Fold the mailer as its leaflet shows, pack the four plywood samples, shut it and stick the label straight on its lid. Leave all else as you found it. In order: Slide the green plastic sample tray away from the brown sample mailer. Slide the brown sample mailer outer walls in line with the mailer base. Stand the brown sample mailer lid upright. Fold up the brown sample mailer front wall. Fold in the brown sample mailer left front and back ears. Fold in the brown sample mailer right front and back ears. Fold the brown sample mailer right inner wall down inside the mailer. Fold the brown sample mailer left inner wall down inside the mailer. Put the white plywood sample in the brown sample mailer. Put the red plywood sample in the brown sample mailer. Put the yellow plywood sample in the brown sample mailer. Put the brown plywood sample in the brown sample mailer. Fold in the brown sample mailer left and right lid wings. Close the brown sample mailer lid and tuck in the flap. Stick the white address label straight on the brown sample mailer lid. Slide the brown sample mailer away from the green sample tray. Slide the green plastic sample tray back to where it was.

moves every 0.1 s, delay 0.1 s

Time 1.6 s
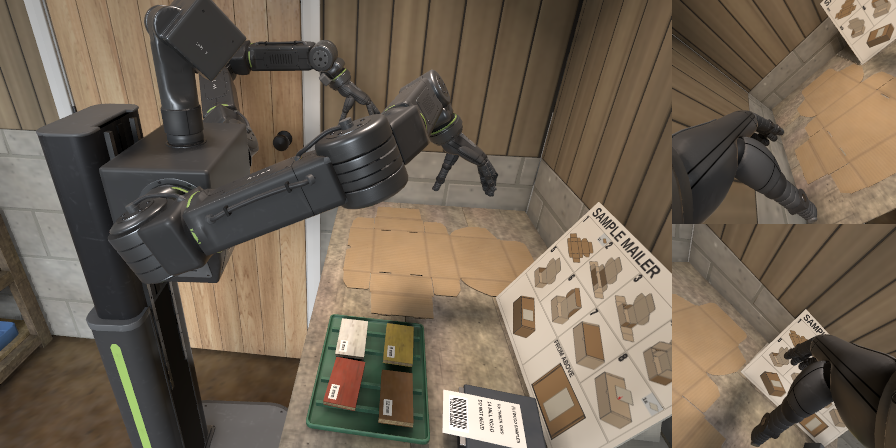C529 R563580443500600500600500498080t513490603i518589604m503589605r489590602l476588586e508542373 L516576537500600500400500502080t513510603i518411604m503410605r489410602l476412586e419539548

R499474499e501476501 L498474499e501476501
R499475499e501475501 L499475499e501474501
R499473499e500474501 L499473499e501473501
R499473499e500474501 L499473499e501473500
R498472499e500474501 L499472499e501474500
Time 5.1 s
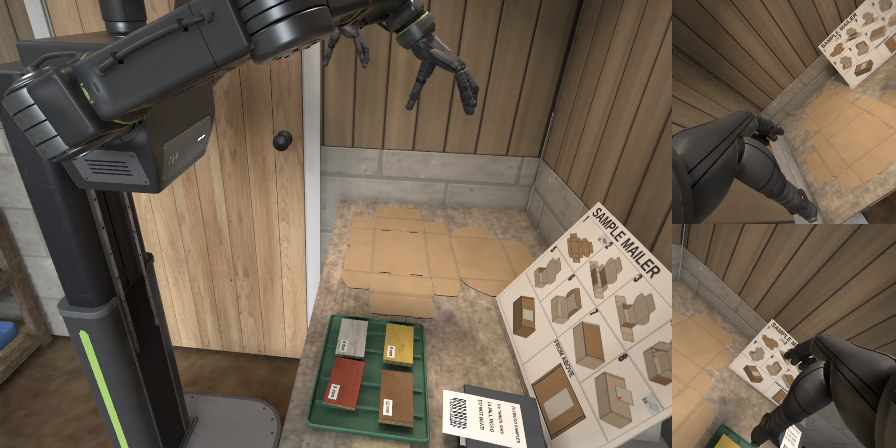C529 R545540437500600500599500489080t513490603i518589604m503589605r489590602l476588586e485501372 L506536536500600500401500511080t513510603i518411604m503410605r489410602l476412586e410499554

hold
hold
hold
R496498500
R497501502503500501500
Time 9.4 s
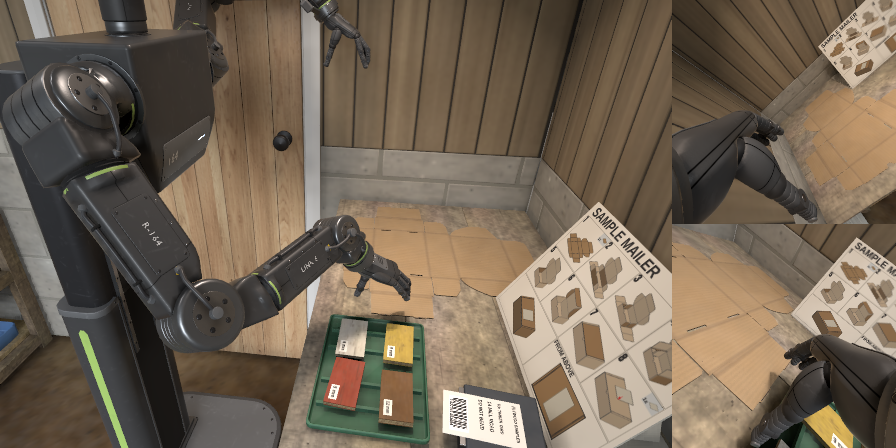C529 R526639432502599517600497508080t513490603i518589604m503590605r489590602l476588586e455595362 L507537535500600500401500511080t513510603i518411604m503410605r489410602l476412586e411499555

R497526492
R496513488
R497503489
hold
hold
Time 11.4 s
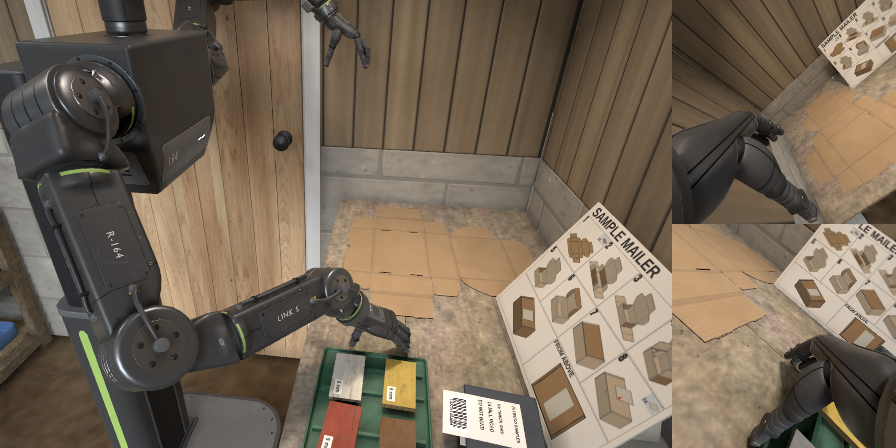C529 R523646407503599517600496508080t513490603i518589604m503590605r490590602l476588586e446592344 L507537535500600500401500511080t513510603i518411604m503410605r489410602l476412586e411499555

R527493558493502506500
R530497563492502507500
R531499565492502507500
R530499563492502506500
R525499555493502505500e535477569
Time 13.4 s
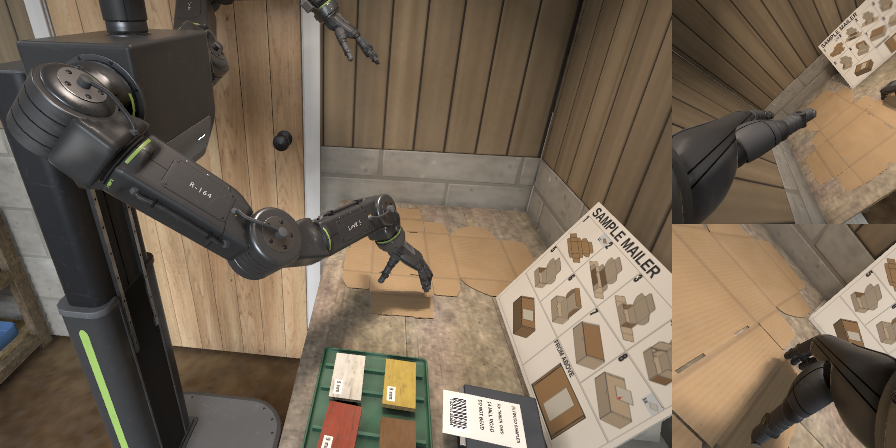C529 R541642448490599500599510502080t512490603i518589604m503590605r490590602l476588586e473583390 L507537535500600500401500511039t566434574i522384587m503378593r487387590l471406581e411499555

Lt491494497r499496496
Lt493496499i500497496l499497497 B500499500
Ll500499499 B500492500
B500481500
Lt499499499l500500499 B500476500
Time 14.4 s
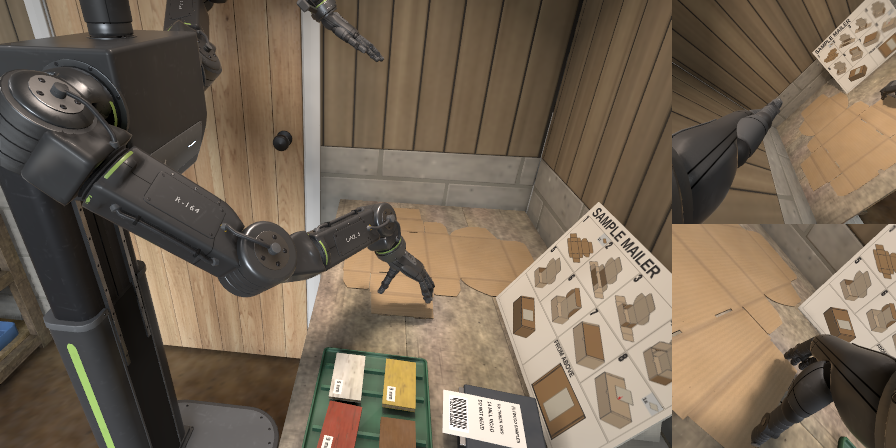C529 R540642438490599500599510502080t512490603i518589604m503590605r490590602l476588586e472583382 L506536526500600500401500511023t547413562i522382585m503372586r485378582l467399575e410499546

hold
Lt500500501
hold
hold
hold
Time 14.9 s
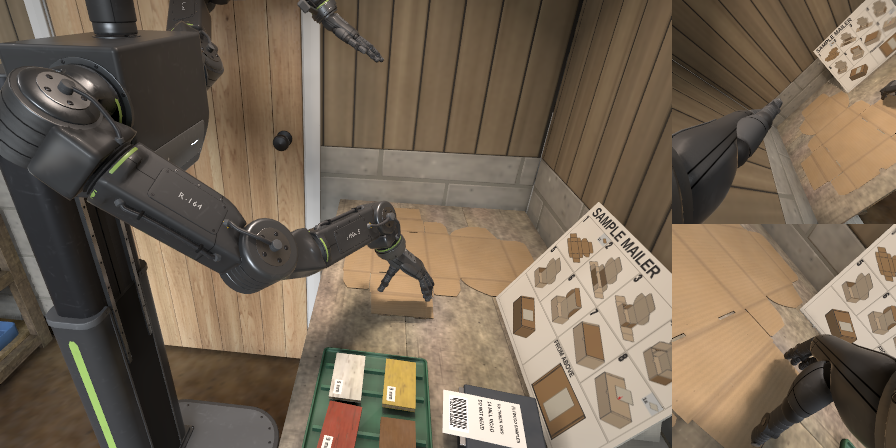C529 R540642439490599500599510502080t512490603i518589604m503590605r490590602l476588586e472583381 L506536527500600500401500511023t547413563i522382584m503372586r485378582l467398574e410499547

Lt501500500
hold
hold
L504512499t498499500l500501500
L513533502500501501500t497499500
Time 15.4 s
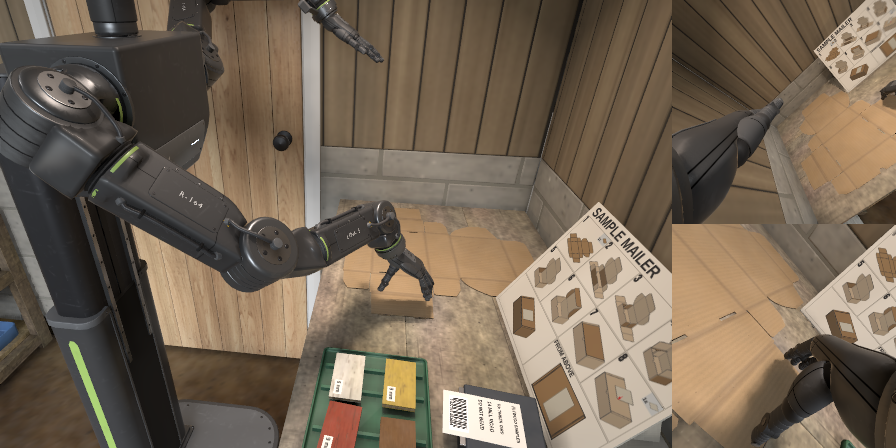C529 R540642440490599500599510502080t512490603i518589604m503590605r490590602l476588586e472583382 L506537528500600500401500511024t548413563i522382584m503372586r485378582l467398574e410499547

L522552504500502502500l500498497
L526560505501503502500t499500500
L527562505t501500500
L526562504501502501500
L525561503501502501500t501500500
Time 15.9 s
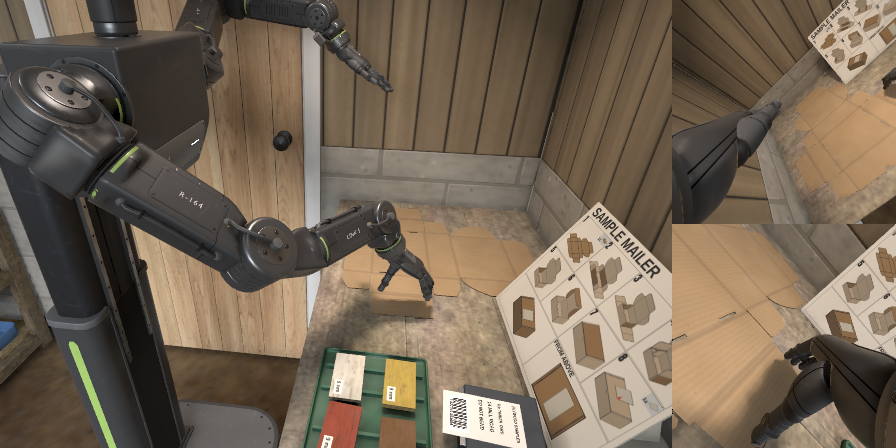C529 R540642440490599500599510502080t512490603i518589604m503590605r490590602l476588586e472583382 L515557530497600500401497514023t545412563i522382584m503372586r485378582l467399574e421504551

L525561503501503501500
L526562504t501500500
L527562505501502501500
L527562505501502501500t501500500
L526562504501503501500t499500500
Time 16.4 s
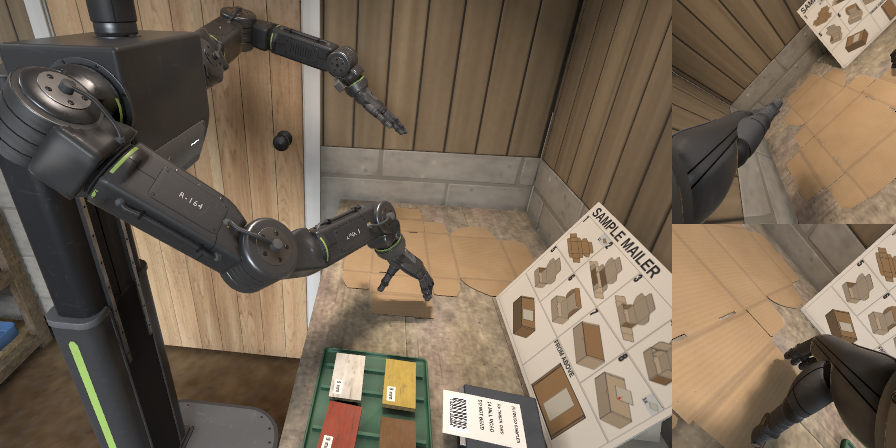C529 R540642440490599500599510502080t512490603i518589604m503590605r490590602l476588586e472583382 L527584532495600501402495517024t547413563i522381584m503372586r485378582l467398574e436522555

L526562504t499500500
L526562504501502501500l500501500
L526562504501502501500
L527562504501502501500l499498497
L527562504502503500500
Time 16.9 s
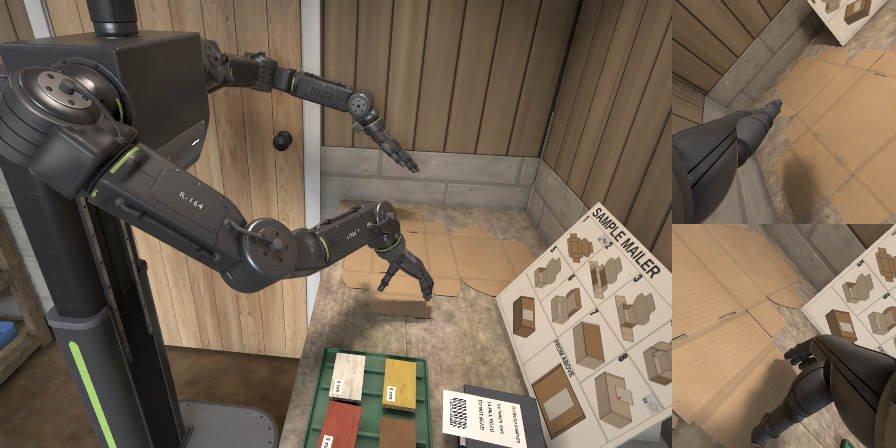C529 R540642440490599500599510502080t512490603i518589604m503590605r490590602l476588586e472583382 L538612535492600501403492521024t547413563i522381584m503372586r485378582l468400576e448548552

L527562505502503501500
L523553503
L517540501
L510524500
hold
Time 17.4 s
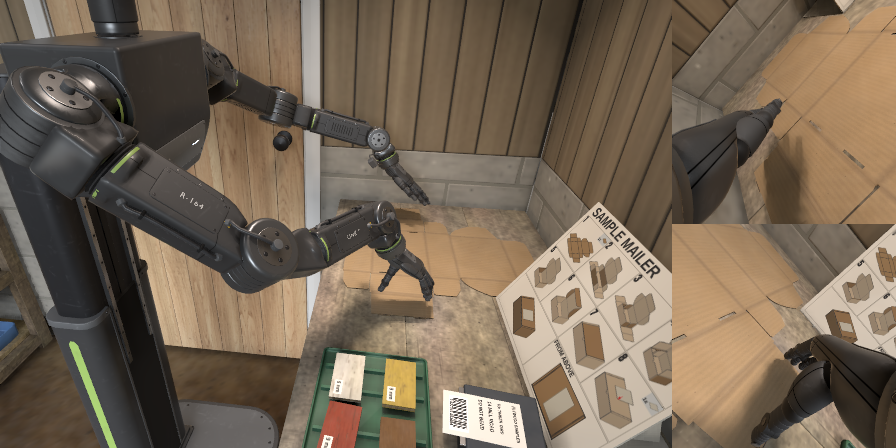C529 R540642440490599500599510502080t512490603i518589604m503590605r490590602l476588586e472583382 L549637538489599501404489524024t547413563i522381584m503372586r485378582l467398574e461568538

Li500499499
Li500498498
Li500499498l500501500
hold
Ll500498497
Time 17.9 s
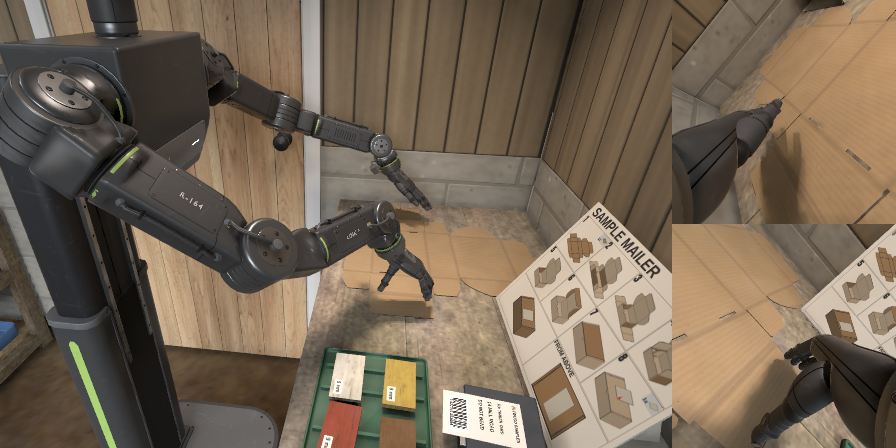C529 R540642440490599500599510502080t512490603i518589604m503590605r490590602l476588586e472583382 L551640538490599502403490524024t547413563i522380582m503372586r485378582l467399574e463570536

L498499499500501500500i500500499
L497498499
Li500499499
Li500499499
L499498498
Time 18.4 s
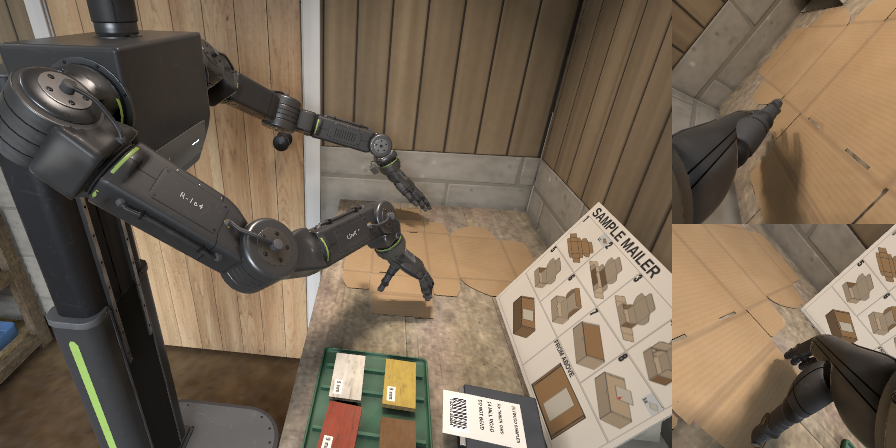C529 R540642440490599500599510502080t512490603i518589604m503590605r490590602l476588586e472583382 L550639538490599502404490525023t547413563i522383586m503372586r485378582l467399574e463569536

L499498498i501499498
hold
hold
Li500499499l500501500e500507495
Li500497496e499514491
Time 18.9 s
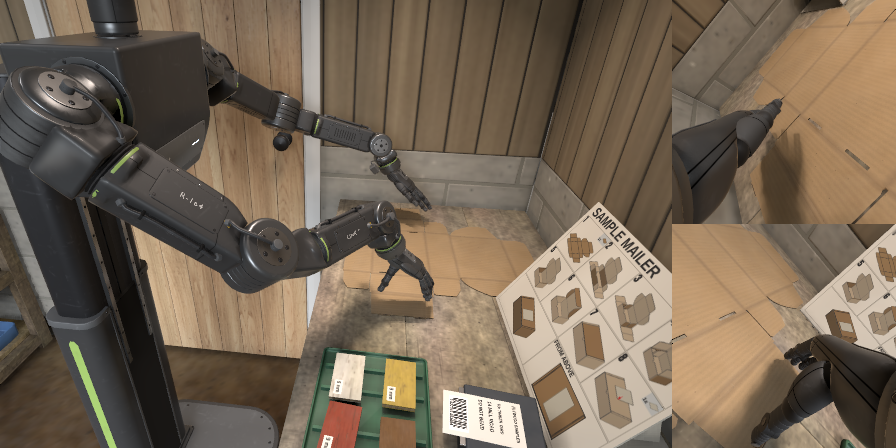C529 R540642440490599500599510502080t512490603i518589604m503590605r490590602l476588586e472583382 L550639538490599502404490525023t547413563i522383586m503372586r485378582l467398574e463569536

Ll499498497e498520487
Li500497496e498522484
Le499522482
Le500522480
Le502521478
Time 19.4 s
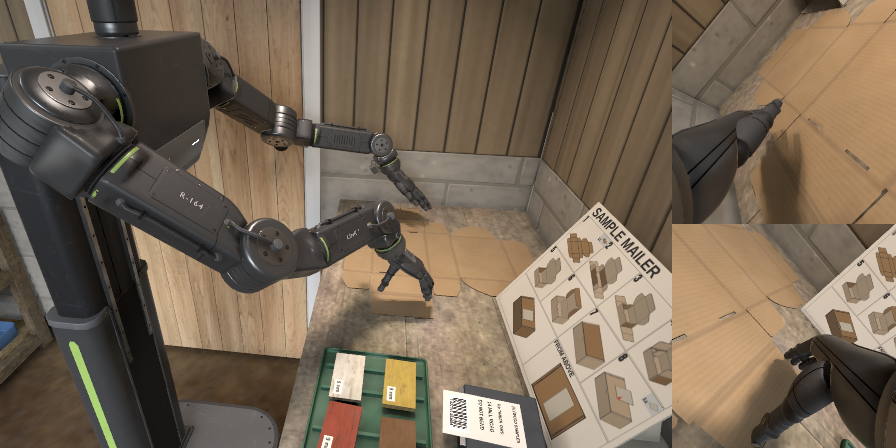C529 R540642440490599500599510502080t512490603i518589604m503590605r490590602l476588586e472583382 L551639538490599502404490525023t547413563i522382585m503372586r485378582l467399574e461577532

hold
Le503508488
hold
Ll500501500
hold
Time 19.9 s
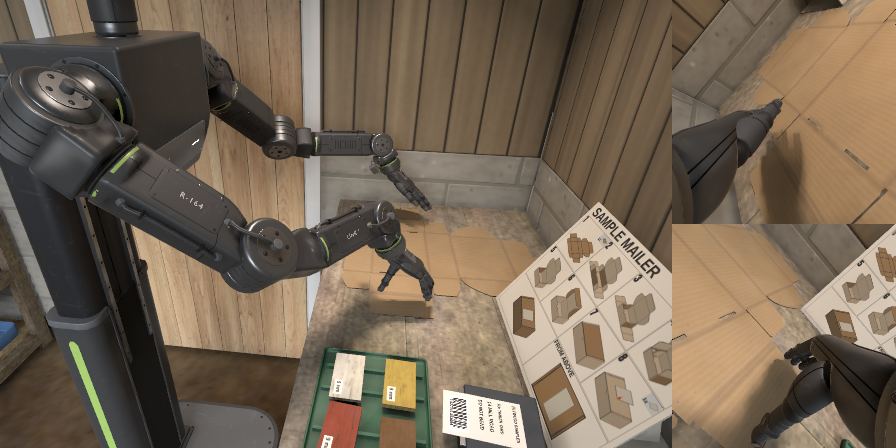C529 R540642440490599500599510502080t512490603i518589604m503590605r490590602l476588586e472583382 L550639538490599502404490525023t547413563i522382584m503372586r485378582l467398574e462583526

Ll500498497
hold
B500507500
B500517500
B500523500
B500519500
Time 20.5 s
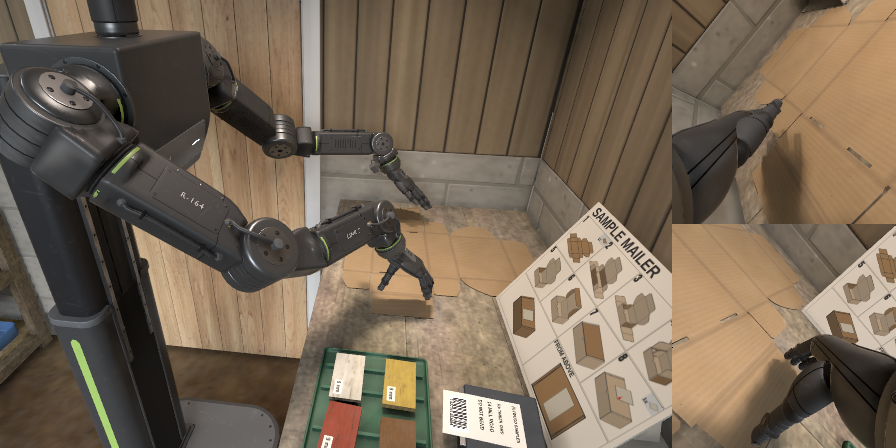C529 R540642442490599500599510502080t512490603i518589604m503590605r490590602l476588586e472583385 L551639540490599503404490525023t547413563i522382584m503372586r485378582l467399574e462583528

L499500502
hold
hold
hold
Ll500501500
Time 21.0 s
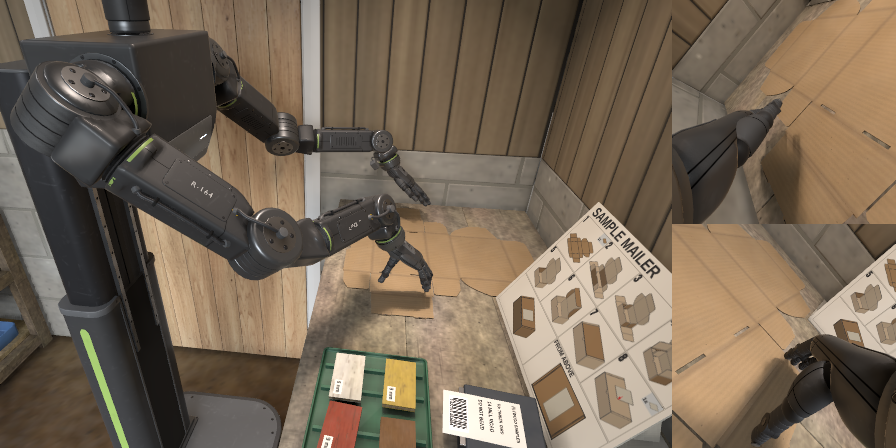C529 R541642447490599500599510502080t512490603i518589604m503590605r490590602l476588586e473583389 L551639545490599503404490525024t547413563i522381584m503372586r485378582l467398574e462583533

hold
Ll499498497
hold
hold
Li500500499
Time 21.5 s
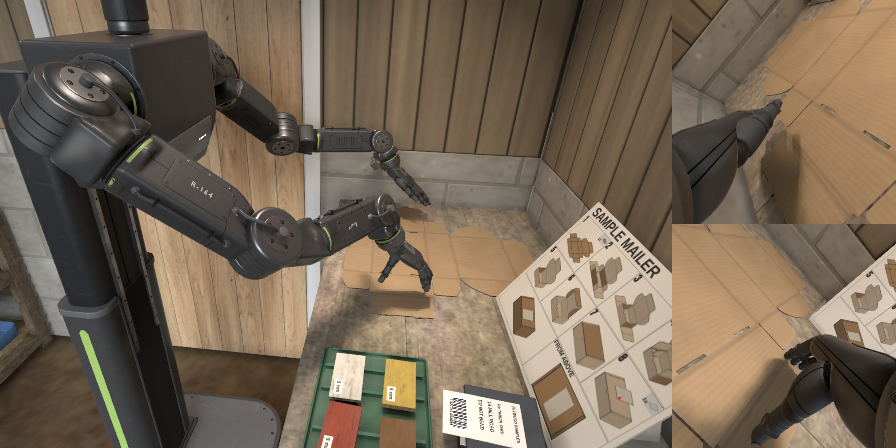C529 R541642448490599499599511502080t512490603i518589604m503590605r490590602l476588586e473583389 L551639546490599502404490525024t547413563i522381584m503372586r485378582l467399575e463583533

hold
hold
Rt502501500i500501500 Li500500499
Rt523515502i501508496m500505499r500501500 Li500496496l500501500
Rt545540494i502516491m500516496r499509497l499502499
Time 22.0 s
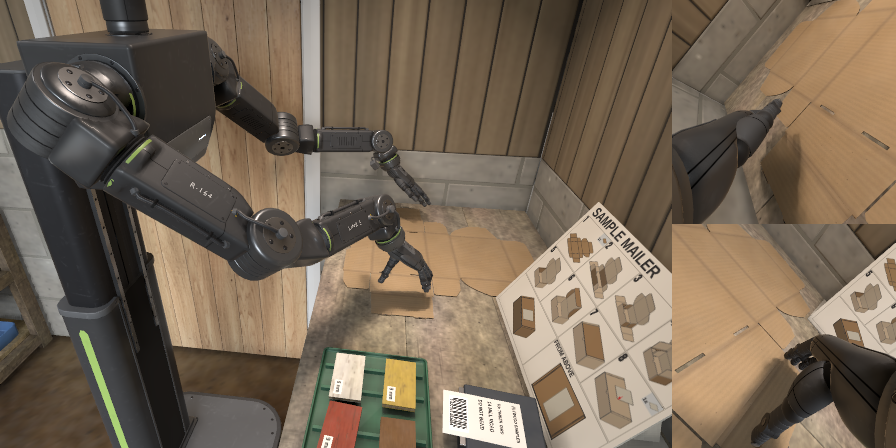C529 R541642448490599500599511502080t513490603i518589604m503590605r490590602l476588586e473583389 L551639546490599502404490525022t547413563i522384586m503372586r485378582l467398574e463583533

Rt547564477i504527481m500528490r497521490l496504497 Ll500498497
Rt521575462i504527479m500528487r497524485l493510492
Rt492561464r497517488l491515486 Li500500499
Rt481536478i501507492m500509492r498509492l494511489
Rt485516491i501503496m500506494r499507493
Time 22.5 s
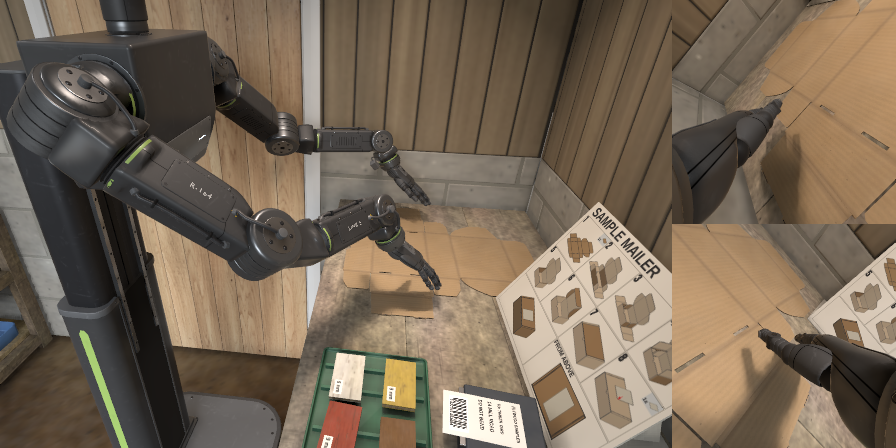C529 R541642447490599500599511502036t563572571i522619584m503622593r486615589l470596579e473583389 L551639546490599502404490525024t547413563i522381583m503372586r485378582l467399574e463583533

Rm500505495l499502497 Li500500499
R499505498t497502500i500502497 L499505500i500500499
R500520498e503496507 L502520502i501497496
R501532497e505493512 L503532503
R502533498t498501500e505492515 L504534502
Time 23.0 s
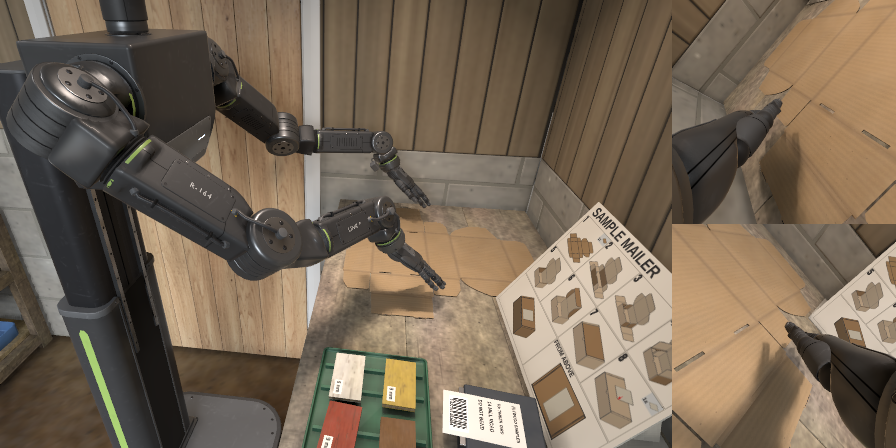C529 R541645447489599500599511502024t548587563i522619584m503629586r485622582l467601575e473583390 L552642546490599502404490525022t547413563i522384587m503372586r485378582l467398574e464583532

R501525498t497501500e503494514 L502529501
R500513498e502496509 L500521500l500501500
R498504499t499500500i501501499m501497503 L498513499
Rt502499500i501501498m501497503 Ll499498497
R497501501m501498502 L497503497i500498497l499497496
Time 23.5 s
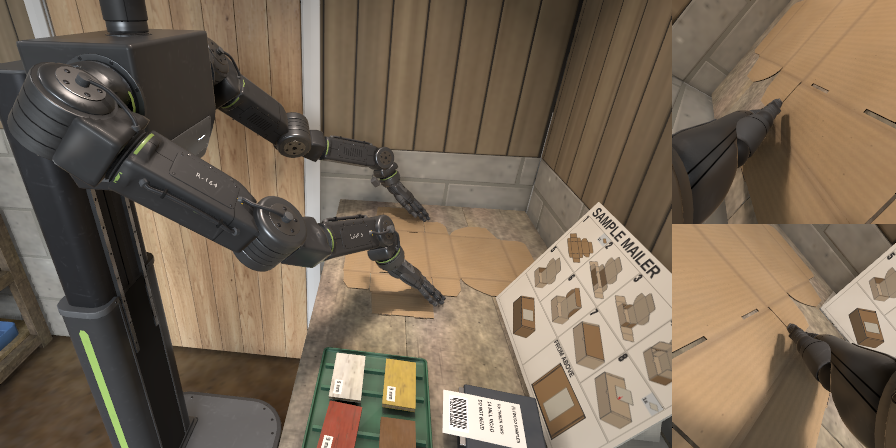C529 R542654447491600500600509502024t545588563i522620583m503630585r485622582l467601575e474581394 L553654547490599502404490525024t547413563i522382584m503371585r485378582l467400576e472581527

R495501504m500499501 L494502496i501498497m501501501
R493501506i501501498 L491501494i501498497
R491501508m501498502 L488501493i502498497
R489501507i502500498m501497503 L486500493i503499497
R485500506i502500498e499501498 L484500496
